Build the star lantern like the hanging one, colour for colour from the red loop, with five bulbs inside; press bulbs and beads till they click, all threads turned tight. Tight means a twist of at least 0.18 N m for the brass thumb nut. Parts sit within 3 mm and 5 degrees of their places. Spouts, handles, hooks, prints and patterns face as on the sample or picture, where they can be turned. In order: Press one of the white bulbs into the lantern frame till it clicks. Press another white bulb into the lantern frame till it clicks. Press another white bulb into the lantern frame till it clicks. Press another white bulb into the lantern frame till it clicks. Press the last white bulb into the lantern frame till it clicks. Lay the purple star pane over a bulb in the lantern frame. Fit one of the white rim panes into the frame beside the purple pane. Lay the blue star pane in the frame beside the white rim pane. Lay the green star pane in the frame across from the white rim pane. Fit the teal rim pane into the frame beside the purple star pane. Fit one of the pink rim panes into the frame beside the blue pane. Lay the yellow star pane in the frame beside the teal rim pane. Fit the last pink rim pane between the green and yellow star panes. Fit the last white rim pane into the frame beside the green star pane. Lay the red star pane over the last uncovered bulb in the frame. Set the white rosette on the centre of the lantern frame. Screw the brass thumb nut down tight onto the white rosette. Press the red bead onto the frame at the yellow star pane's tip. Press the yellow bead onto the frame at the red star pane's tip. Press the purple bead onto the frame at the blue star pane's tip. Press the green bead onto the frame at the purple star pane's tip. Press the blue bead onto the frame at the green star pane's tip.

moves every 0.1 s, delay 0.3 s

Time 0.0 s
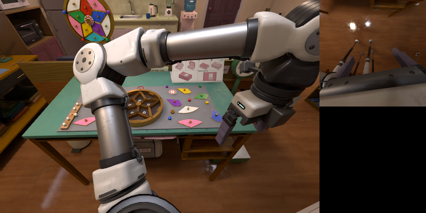C543 R548568299500600501595500530110e464535320 E483543

hold
B504500498
B513501492
B526503484
B540504476
B552505469
B560505464
B566505460
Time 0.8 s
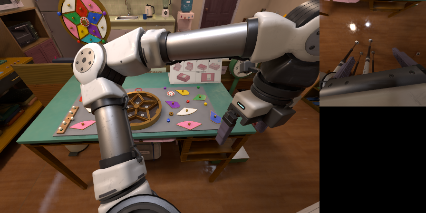C542 R548568299500600501595500530110e463535319 E483543

B568505459
B568505459
B564505461
B558504465
B548504470
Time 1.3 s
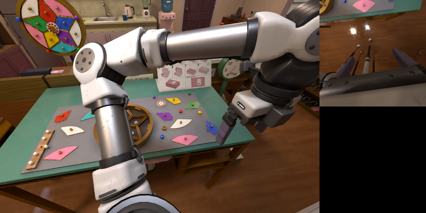C543 R548568299500600501595500530110e463535316 E483543

B537503477
B523502485
B510501494
hold
hold
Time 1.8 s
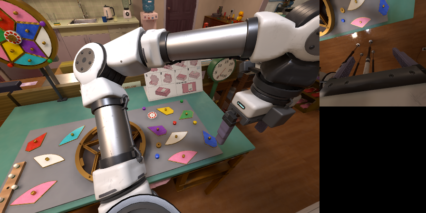C543 R548568298500600500595500530110e464534318 E483543

hold
hold
hold
hold
E502499
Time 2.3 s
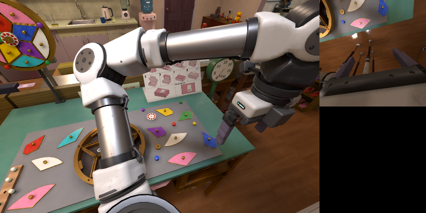C543 R548568299500600501595500530110e464535320 E483543

E518493
E545483
E571473
E582469
E568474
hold
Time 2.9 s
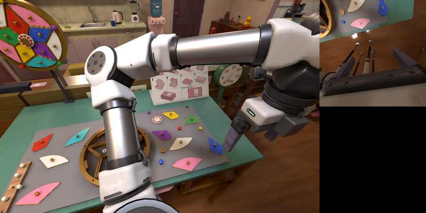C541 R554569293500600501598500521110e472535322 E488541

hold
hold
hold
hold
hold
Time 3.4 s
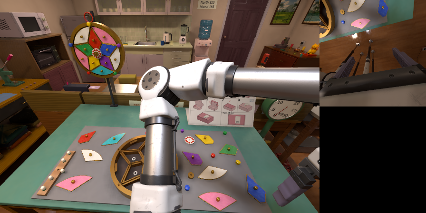C535 R570571275500600501600500494110e498538325 E504535

hold
R499495500
R495492501
R482496504500497500500
R468505506500494500460
R455512509500491500460
R448515510500489500460
R444516511500488500500
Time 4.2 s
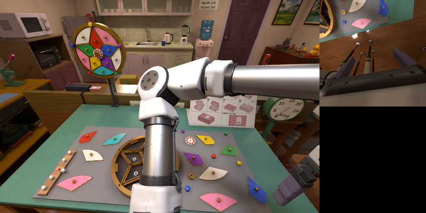C534 R568569274500600501600500494110e496538325 E504535

R444517511500488501460e431521487
R444517511500488501460e423516474
R444516510499487501460e417510458
R444516510499487500460e416510443
R444516511500488500469e419510429
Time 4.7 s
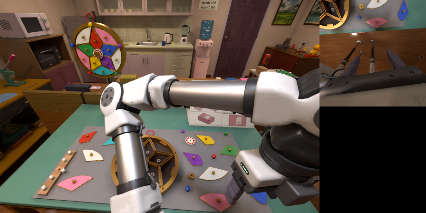C535 R542577280501600501599499513071e468548324 E504535

R448515511500489501500e432511426
R466508507500492501500e460506448
R487503503e485502478
Re499498497
hold
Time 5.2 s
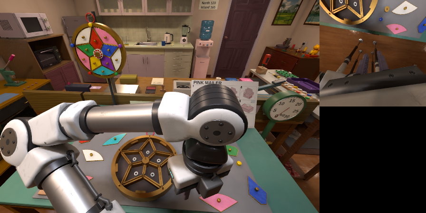C535 R516584285501600500595499532026e428554295 E504535

hold
hold
R495501502500498500500e494499489
R494501502e493498486
Re494499490
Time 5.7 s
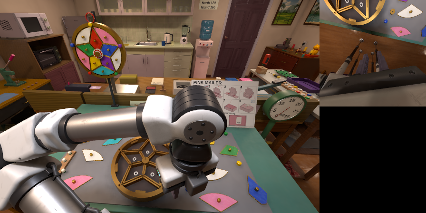C534 R511585286500600500593500537026e424554289 E504535

R499500500
hold
hold
hold
R500502500
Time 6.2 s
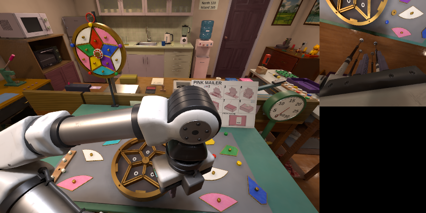C534 R509586286500600500592500538026e422554285 E504535

R500507500e500506500
R500514500e500514500
R500521500e500521500
R500526501e500525501
R500527501e500525501
R500524500e500523500
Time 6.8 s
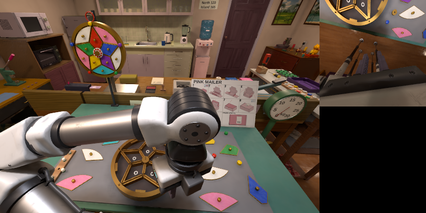C534 R509586287500600500592500538026e422555285 E504535

R500523499e500522500
R500522499e500523500
R500523500e500523500
R500522500e500522500
R500523500e500523500
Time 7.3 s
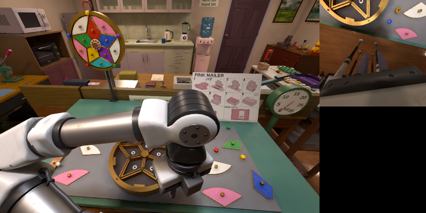C535 R509587287500600500592500538026e422556285 E504535

R500523500e500523500
R500522500e500523500
R500518500e501520500
R500512500e501515499
hold
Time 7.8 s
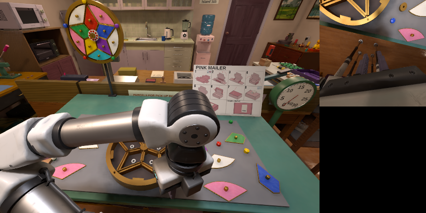C535 R509587287500600500592500538026e422555285 E504535

hold
hold
hold
hold
R495501505500497500500e494497487
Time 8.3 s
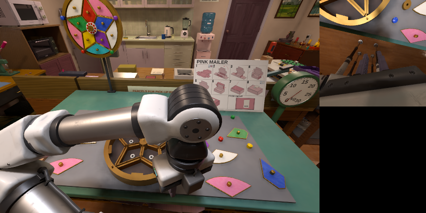C535 R509585287500600500592500538026e422554285 E504535

R488501511500494500500e490496475
R477501521500491500500e483498460
R467502528500490500500e482496446
R456503530500489500500e483498438
R450503527500489500500e488498438
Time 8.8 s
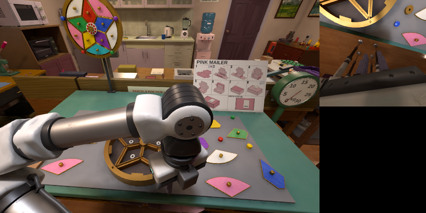C534 R506586290500600500590500543026e420553280 E504535

R447503523500489500500e492498440
R445503519501488501500e496499445
R444503514501488501500e500498449
R443503511501488501500e503498454
R442503509501489501500e503503462
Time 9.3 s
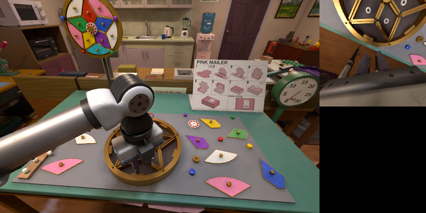C535 R483587303500600499580500559026e413552252 E504535

R442503507500489501500e505500466
R441503506500488500500e508495469
R441502505500488501500e506497475
R442502504501488501500e503503483
R442503504500489501500
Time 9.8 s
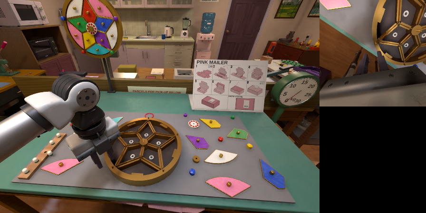C535 R454589307500600499567501574026e414553230 E504535

R442504504500488501500
R442503504500488501500
R441503504500488501500
R441503504500489500500e502493501
R442504505500489500500e503487505
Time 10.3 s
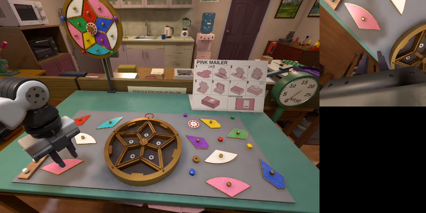C535 R425590309500600499550501587026e416554222 E504535

R442504505500488501500e501490509
R444507505500488501500e497500513
R448510505500489501500
R459516504500492501500
R472519503501495501500
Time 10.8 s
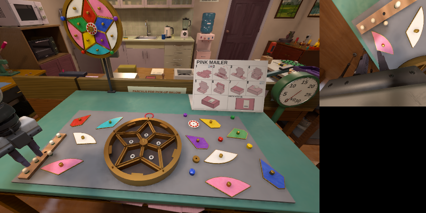C534 R395592311500600499531501595026e416552224 E504535

R486519502501497501500
R495514502
R500507502
R501503501
hold
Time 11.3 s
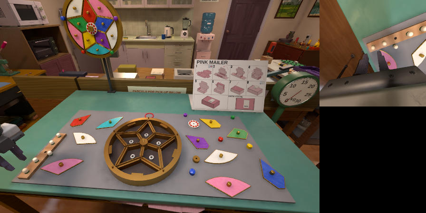C535 R380599312500600499521501598026e413556229 E504535

hold
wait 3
R499507501
R498514501
R498522501500501500500
R498523501
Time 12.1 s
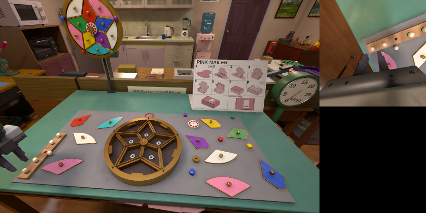C535 R380601312499600500520501598026e413557229 E504535

R499520500
R500513500
R500506500
R500502500
R500501500
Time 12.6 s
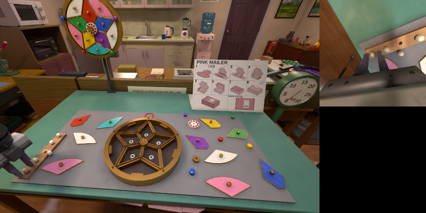C535 R379611312499600499521501598026e412562228 E504535

R500501500500500500474
hold
hold
hold
hold
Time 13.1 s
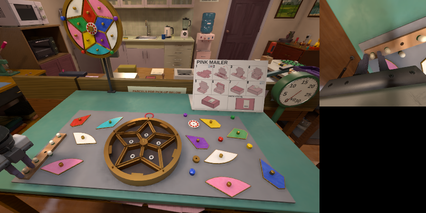C535 R379612312499600499521501598026e412563228 E504535

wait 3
R500493500
R501484500
R505470501
R512462501
R528465504
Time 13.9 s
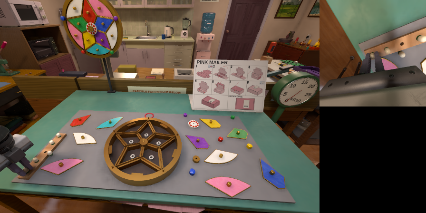C535 R379612312499600499521501598012e412562228 E504535

R544475505
R554487507
R557493507
R558498507
R558500507
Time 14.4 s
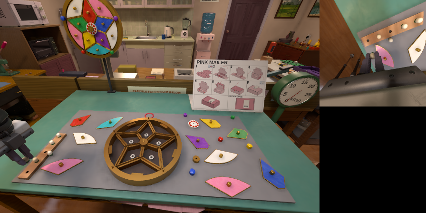C534 R389596314499600500521501598012e414554228 E504535

R558500507e503490504
R559500507e503488508
R559500507e502488511
R558500507e500492516
R558500508e495503523
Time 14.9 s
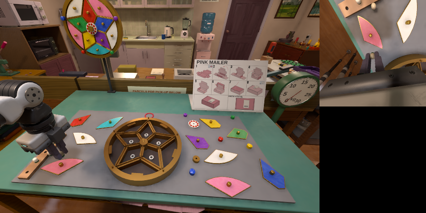C535 R418595317498600500521501598012e416550228 E504535

R558500508e495504528
R558501507
R557500507e500497534
R558500507e500501541
R557500507e502500544
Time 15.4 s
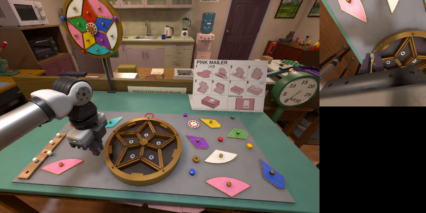C535 R448595321499600500521501598012e415547237 E504535

R556501507e504503549
R553503506e507502548
R543509505
R530514504e506505530
R516515502e500515520
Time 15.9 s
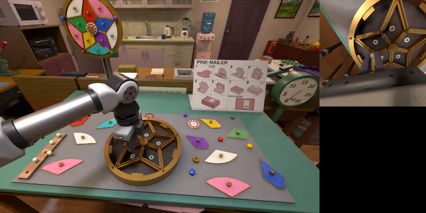C534 R476595325498600500521500598012e416546258 E504535

R506513501e497519512
R501508500e497512505
R500504500
hold
hold
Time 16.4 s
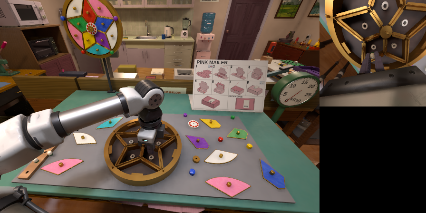C535 R490601326499600500521500598012e418550272 E504535

hold
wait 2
R498508502500499500500
R497516504
R497521504
R499520502
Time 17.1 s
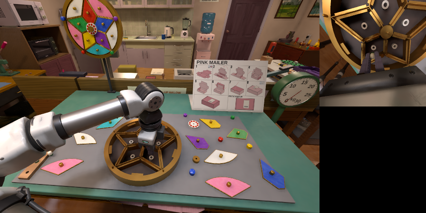C535 R490602326499600500521500598012e418552273 E504535

R500518500
R501515500
R500513500
R500513500
R500516500
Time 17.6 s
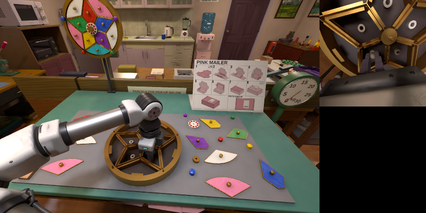C534 R489612328499600500520500598012e417556274 E504535

R500518500
R499510500
R499500500
R499497500
hold
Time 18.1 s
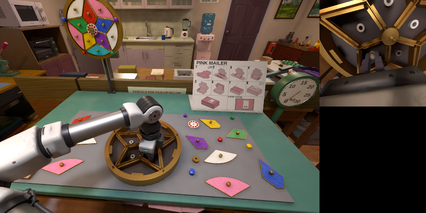C534 R489613328499600501520499598013e416557275 E504535

hold
hold
hold
R499496500500500500510
R499496500500500500507
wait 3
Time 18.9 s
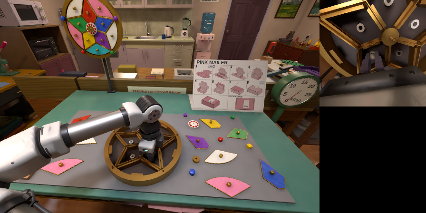C535 R489613327499600500521500598012e416557273 E504535

R500501500
R500497500
R500490500
R498478500
R495465500
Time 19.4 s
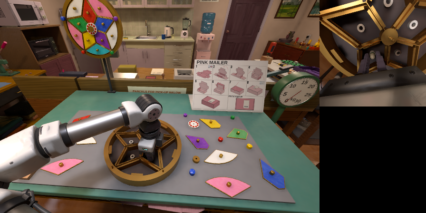C535 R489612328499600500520500598019e416556273 E504535

R482464499
R465474499
R450487498500500500507
R444496498
R442500497e493505459
